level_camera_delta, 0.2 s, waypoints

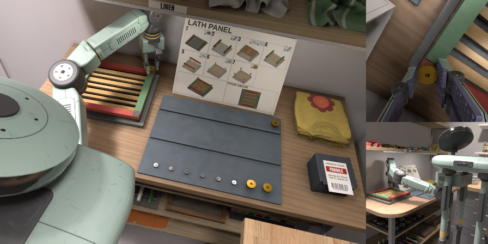R -60 803 933, 0 100 0, -92 0 -39, 27. Base. Camera 1682, 6 77 63, 100 -8 0

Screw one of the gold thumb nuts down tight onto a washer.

R499500501500506500491 B500500500
